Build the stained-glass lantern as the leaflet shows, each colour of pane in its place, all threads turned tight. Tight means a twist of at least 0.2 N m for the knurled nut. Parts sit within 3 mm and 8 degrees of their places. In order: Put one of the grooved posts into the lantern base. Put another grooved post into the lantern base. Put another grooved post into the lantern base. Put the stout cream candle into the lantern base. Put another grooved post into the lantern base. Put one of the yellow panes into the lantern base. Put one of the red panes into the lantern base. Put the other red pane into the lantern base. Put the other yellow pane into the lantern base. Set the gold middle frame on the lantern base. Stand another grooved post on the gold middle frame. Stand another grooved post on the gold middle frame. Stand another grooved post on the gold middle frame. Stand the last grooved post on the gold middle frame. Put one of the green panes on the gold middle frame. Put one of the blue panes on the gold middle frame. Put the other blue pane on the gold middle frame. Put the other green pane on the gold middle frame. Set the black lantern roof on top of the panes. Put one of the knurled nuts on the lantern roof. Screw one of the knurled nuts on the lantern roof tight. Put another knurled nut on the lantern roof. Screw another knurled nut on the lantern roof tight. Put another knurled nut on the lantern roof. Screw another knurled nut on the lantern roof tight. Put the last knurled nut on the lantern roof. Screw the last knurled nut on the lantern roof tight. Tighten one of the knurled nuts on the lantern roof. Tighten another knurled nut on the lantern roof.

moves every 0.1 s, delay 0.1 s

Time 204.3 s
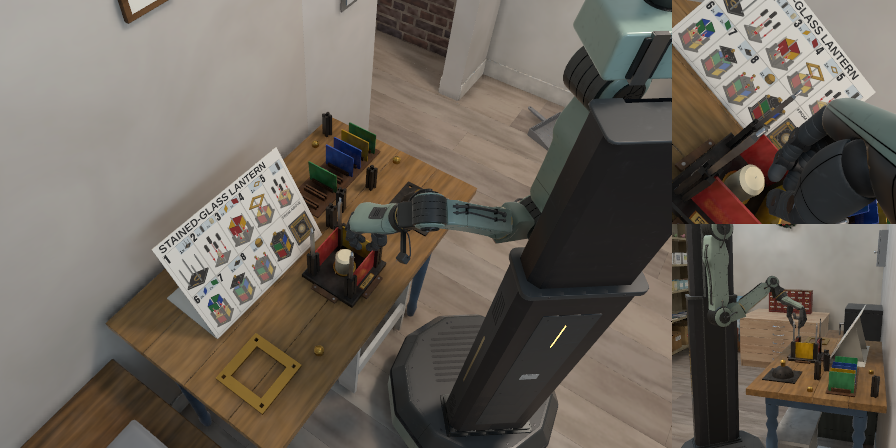C553 R521770449499599517409492540009t520543648i530571649m508571650r487548579e625753456

R499454515500484499500
R499460521500483499500
R499471527500484499500
R499482531500485500500
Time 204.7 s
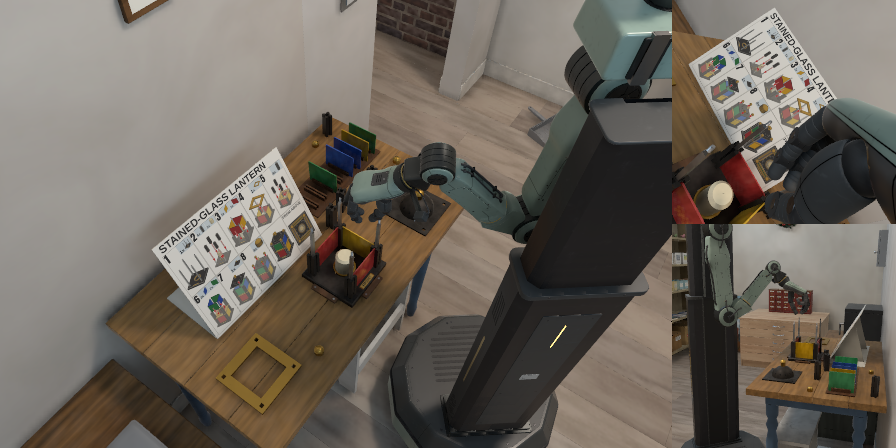C553 R521750457495599516401493516012t520541648i531572650m508571650r487549580e618753455

R499491534500486500500
R499499536500487500500
R498504536500488499500
R498508538501489499500
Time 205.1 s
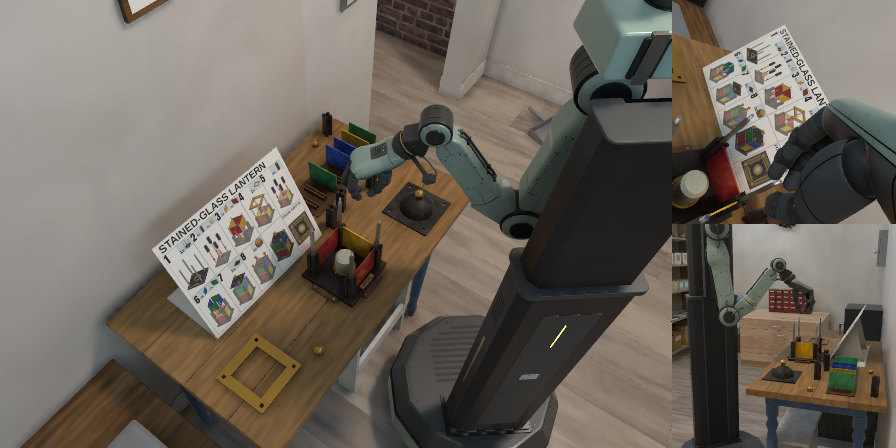C553 R520748472492599514400493494012t520541648i531572650m508571650r487549580e614753458

R498513541501489500500
R498517544500489500500
R498518547500489500500
R498519548500488500500
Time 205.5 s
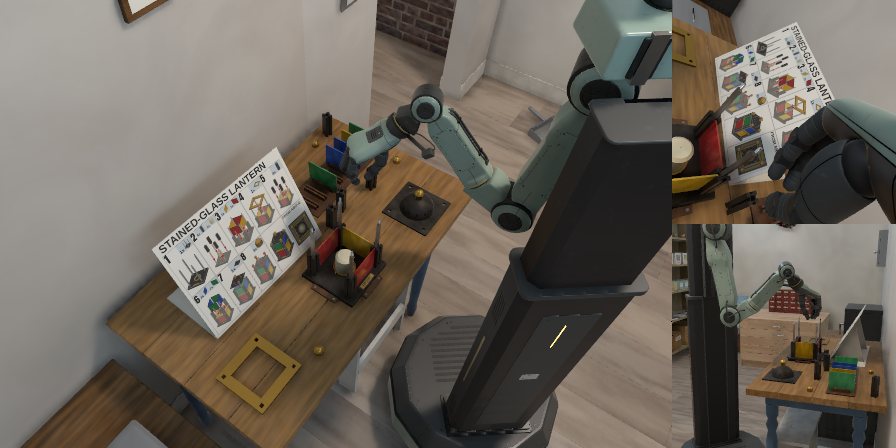C553 R519754491491599512403494476012t520541648i531572650m508572650r487549580e611752463

R498520549500488500500
R497520549501488500500
R497520549501488500500
R498520548501488499500
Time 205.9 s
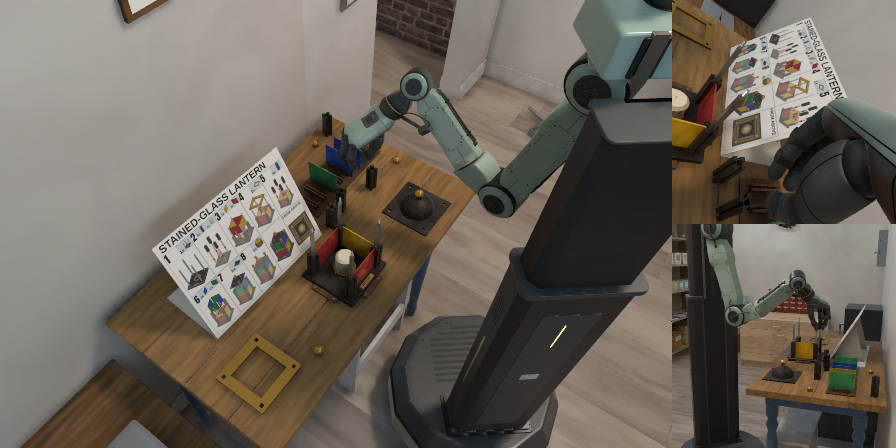C553 R517763512488599510410494458012t520541648i531572650m508572650r487549580e606750472

R498519548501488499500
R498519548501488500500
R498519546501489500500
R498517543501489500500
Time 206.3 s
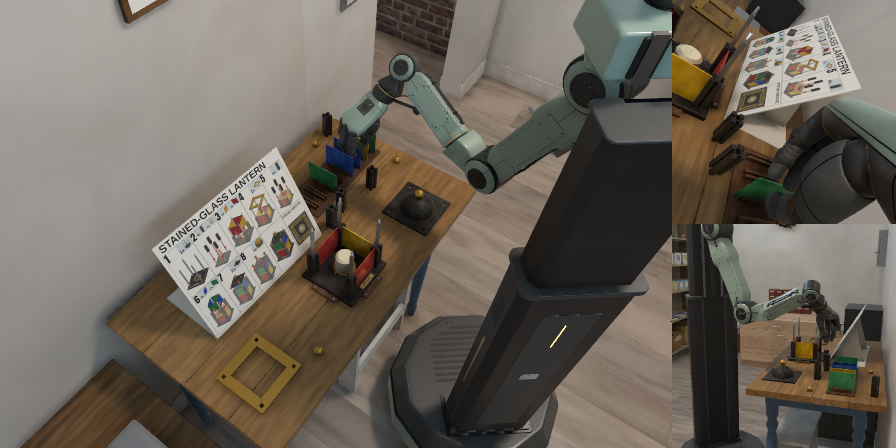C553 R516772534487599508419494441012t520541648i531572650m508572650r487549580e598745487

R498515540501490500500
R498515538501491500500
R499514535501492500500
R499512531501493499500
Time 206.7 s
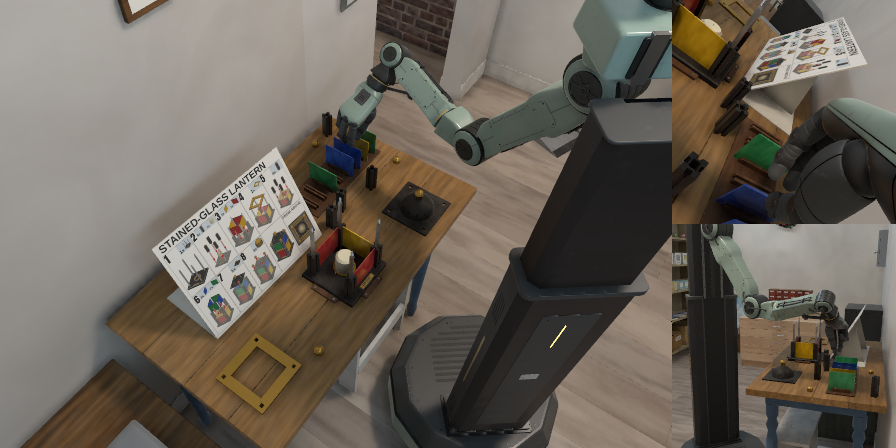C553 R515779552486599506429494429012t520541648i531572650m508572650r487549580e591736502

R499511528501493499500
R499510526501493500500
R498508523501494500500
R499507520500495500500
